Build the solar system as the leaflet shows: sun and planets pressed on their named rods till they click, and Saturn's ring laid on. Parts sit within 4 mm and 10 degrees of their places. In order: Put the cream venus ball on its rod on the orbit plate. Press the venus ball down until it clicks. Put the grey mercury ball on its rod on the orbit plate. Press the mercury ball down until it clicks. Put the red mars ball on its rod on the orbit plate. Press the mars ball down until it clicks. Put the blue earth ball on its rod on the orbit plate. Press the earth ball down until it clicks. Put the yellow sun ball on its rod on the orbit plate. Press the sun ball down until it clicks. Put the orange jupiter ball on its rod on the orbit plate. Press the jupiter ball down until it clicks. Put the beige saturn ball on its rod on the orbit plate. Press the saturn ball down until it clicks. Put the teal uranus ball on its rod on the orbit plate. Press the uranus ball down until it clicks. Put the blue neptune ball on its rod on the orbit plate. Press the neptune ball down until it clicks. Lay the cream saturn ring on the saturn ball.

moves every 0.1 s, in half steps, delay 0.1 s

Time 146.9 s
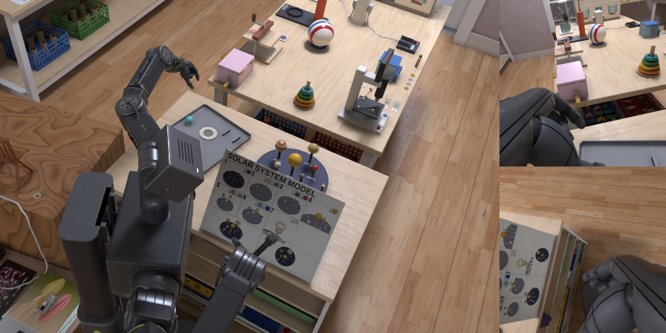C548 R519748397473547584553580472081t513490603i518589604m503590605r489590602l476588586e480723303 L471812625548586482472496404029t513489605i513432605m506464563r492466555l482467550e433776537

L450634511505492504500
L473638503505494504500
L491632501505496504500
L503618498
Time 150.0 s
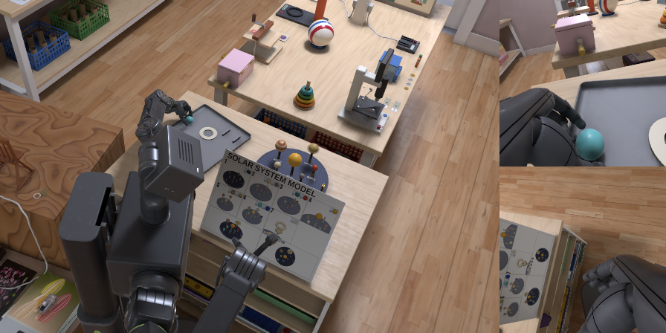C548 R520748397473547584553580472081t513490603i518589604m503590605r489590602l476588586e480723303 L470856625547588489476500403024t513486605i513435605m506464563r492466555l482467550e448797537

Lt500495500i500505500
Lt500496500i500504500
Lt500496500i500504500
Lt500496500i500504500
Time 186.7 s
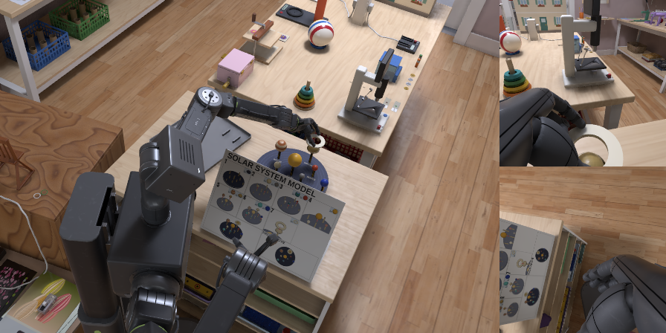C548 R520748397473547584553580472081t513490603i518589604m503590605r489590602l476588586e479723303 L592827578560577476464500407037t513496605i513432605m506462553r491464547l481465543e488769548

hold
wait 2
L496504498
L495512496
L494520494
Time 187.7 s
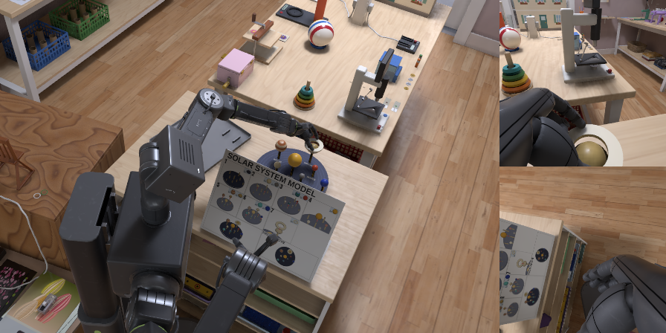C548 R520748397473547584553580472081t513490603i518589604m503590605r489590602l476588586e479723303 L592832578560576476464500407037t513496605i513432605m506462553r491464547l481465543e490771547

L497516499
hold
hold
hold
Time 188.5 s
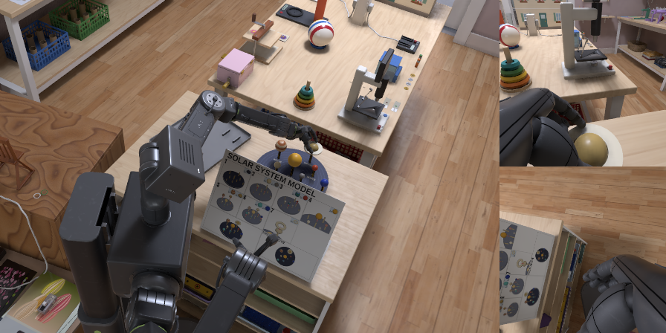C548 R520748397473547584553580472081t513490603i518589604m503590605r489590602l476588586e479723303 L592835578560577477464500407036t513495605i513431606m506463555r491465548l481466544e490772547

L499496498t499509499i499486499r500501506l501501505
L499492498t499510498i499486498m500500504r500500504
L499488498t500504499i500495499m500500502
L497480499t500501500i501500500r500500501l500500501
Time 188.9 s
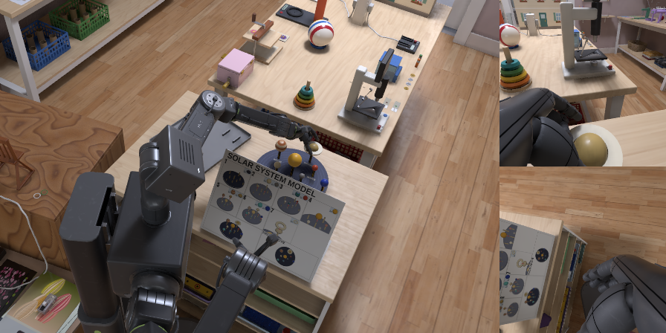C548 R520748397473547584553580472081t513490603i518589604m503590605r489590602l476588586e480723303 L592834578560577477464500407052t513504604i512416605m505463562r492466555l482467549e490771547

L496464498i500502500
L493444493t500501500i500499500
L479420482t500506499i500494499
L464402466500500500500
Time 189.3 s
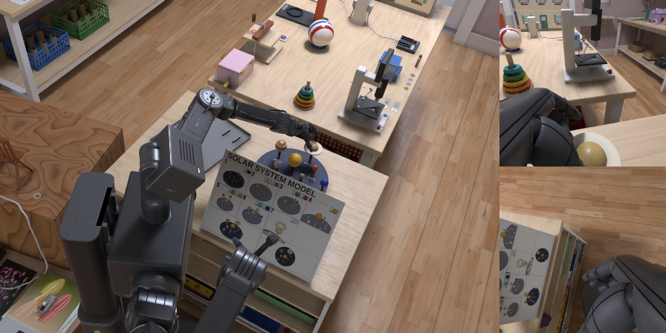C548 R520748397473547584553580472081t513490603i518589604m503590605r489590602l476588586e479723303 L591827577560577477464500407055t513506604i513415605m505463562r492466555l482467550e487769548

L441398448
L426402433e406456508
L417412425e398460501
L418422424
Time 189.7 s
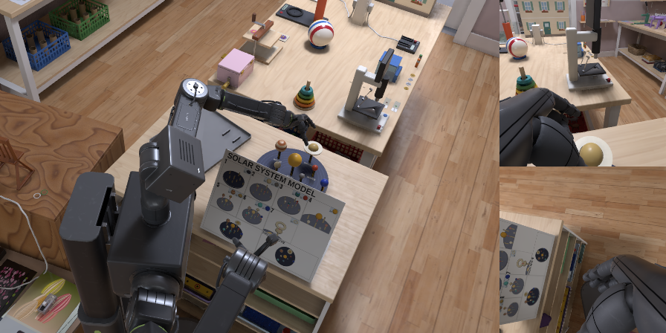C548 R520748397473547584553580472081t513490603i518589604m503590605r489590602l476588586e480723303 L581811568560577478465500406060t513510603i513412604m505463562r492466555l482467550e473761549

L425436431
L436448441
L450460456
L462470467
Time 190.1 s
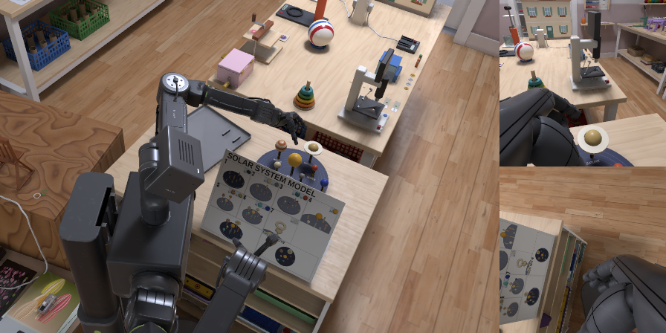C548 R520748397473547584553580472081t513490603i518589604m503590605r489590602l476588586e480723303 L570802559560577477465500406060t513510603i513412604m505463562r492466555l482467550e461757548

L477482479
hold
L494496494
hold
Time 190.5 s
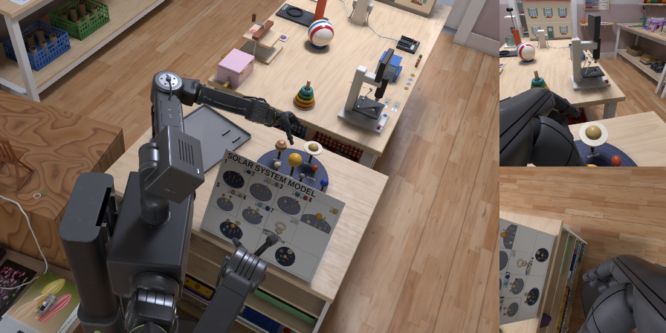C548 R520748397473547584553580472081t513490603i518589604m503590605r489590602l476588586e480723303 L567800556560577477464500407060t513510603i513412604m505463562r492466555l482467550e458756548

hold
hold
hold
hold
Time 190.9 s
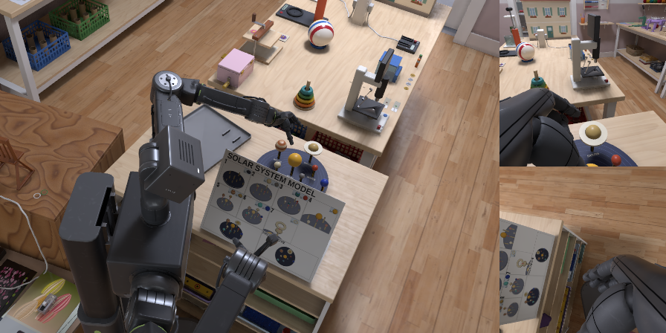C548 R520748397473547584553580472081t513490603i518589604m503590605r489590602l476588586e480723303 L567800556560577477464500407060t513510603i513412604m505463562r492466555l482467550e458756548

L496498498
hold
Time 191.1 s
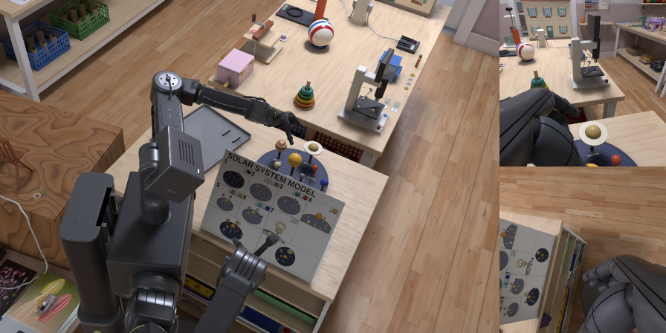C548 R520748397473547584553580472081t513490603i518589604m503590605r489590602l476588586e480723303 L567800556560577477464500407060t513510603i513412604m505463562r492466555l482467550e458756548

hold
hold
hold
hold
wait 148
done
